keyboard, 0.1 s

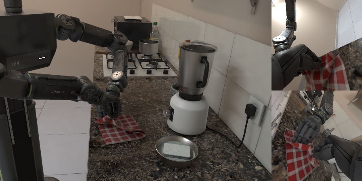R -71 481 855, 30 95 3, 45 -17 88, 0, tips 12 34 105, 18 44 106, 4 40 105, -11 38 102, -23 40 91. L -115 526 910, 9 83 -54, 66 36 66, 0, tips 13 -34 105, 18 -43 106, 3 -37 105, -10 -38 103, -24 -40 92. Camera 569, 2 40 92, 100 -5 0

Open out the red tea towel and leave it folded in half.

-
